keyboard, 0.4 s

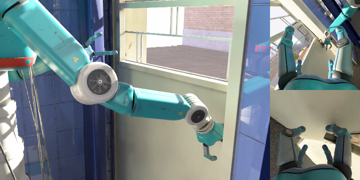R 277 404 827, 56 72 41, 61 -2 -79, 69, tips 0 -41 123, 45 0 123, 0 41 123, -41 0 123. L -121 138 1018, 79 -9 -60, -60 2 -80, 126, tips 0 73 123, 73 0 123, 0 -73 123, -73 0 123. Camera 1095, 0 25 97, 100 0 0

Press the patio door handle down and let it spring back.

R> a7 r17 w10 x42 thumb 0 21 -6 index -23 0 -8 middle 0 -31 -10 ring 30 0 -10
